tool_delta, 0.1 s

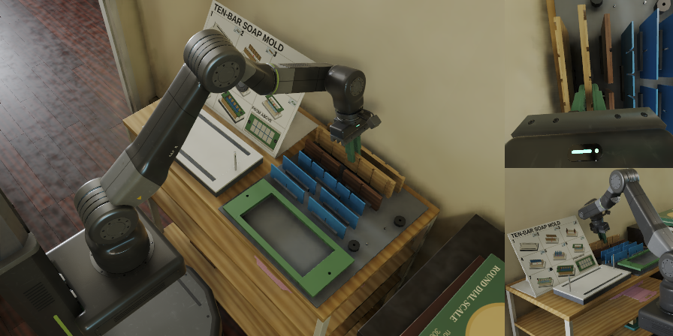R 271 1025 867, 20 95 -24, -75 -1 -66, 12. Base. Camera 1824, 0 78 63, 100 0 0

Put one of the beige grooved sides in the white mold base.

R508510464500500500489
